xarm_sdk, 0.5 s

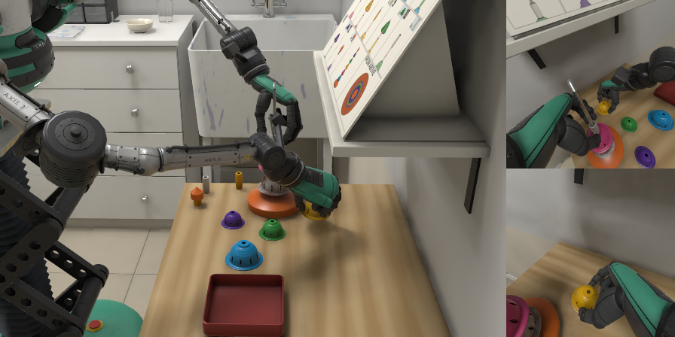R 676 -78 49, 0 43 -90, 100 -1 -1, 27, tips 15 17 124, 15 74 126, 7 45 62, -11 43 56, -22 42 51. L 588 11 162, -9 -35 -93, -96 26 -1, 26, tips 15 -26 124, 24 -67 125, 6 -67 125, -10 -41 66, -21 -39 60. Base. Camera 590 -1102 653, -4 89 -45, 100 4 -1
right.set_servo_cartesian([676.2, -78.4, 49.3, -179.6, -25.6, 89.5])
right.set_gripper_position(238)
right.move_thumb(15.0, 17.5, 124.3)
right.move_index(15.4, 73.8, 125.5)
right.move_middle(6.6, 45.0, 62.3)
right.move_ring(-10.5, 42.5, 56.1)
right.move_little(-22.0, 41.6, 50.6)
left.set_servo_cartesian([588.3, 11.0, 162.1, -179.6, -21.5, -105.5])
left.set_gripper_position(232)
left.move_thumb(15.1, -26.0, 124.4)
left.move_index(23.9, -67.2, 125.2)
left.move_middle(6.4, -67.2, 125.4)
left.move_ring(-9.8, -40.5, 66.3)
left.move_little(-21.4, -39.1, 59.6)
base.move(0.0, 0.0, 0.0)

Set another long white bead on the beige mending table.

right.set_servo_cartesian([677.2, -77.4, 26.5, -179.9, -25.3, 89.6])
right.set_gripper_position(105)
right.move_thumb(17.0, 28.5, 123.3)
right.move_index(16.7, 62.4, 123.3)
right.move_middle(6.7, 44.2, 62.8)
right.move_ring(-10.8, 42.7, 55.8)
right.move_little(-21.5, 41.6, 50.5)
left.set_servo_cartesian([587.8, 10.7, 162.5, -179.6, -21.5, -105.5])
left.set_gripper_position(234)
left.move_thumb(15.2, -25.9, 124.4)
left.move_middle(6.3, -67.1, 125.4)
left.move_ring(-9.8, -40.6, 65.5)
left.move_little(-21.3, -39.2, 59.0)
base.move(0.0, 0.1, 0.0)
